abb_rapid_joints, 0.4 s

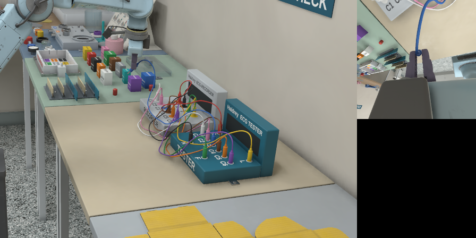R joints 63 36 -18 64 -10 95 -3, 270 -562 197, 15 -1 -99, -95 27 -15, 11. Torso joints 398. Base. Camera -1291 -114 659, 87 -34 -37, -34 -94 8
MoveAbsJ [62.9,35.7,-17.5,64.3,-9.8,95.2,-3.1], vmax, fine, tool0;
g_MoveTo 10.6;
Set_torso [397.7];
Set_base [0.0,0.0,0.0];

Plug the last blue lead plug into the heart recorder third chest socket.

MoveAbsJ [63.3,41.6,-18.9,55.3,-9.6,81.8,-3.5], vmax, fine, tool0;
g_MoveTo 0.5;
Set_base [-0.2,0.0,0.0];
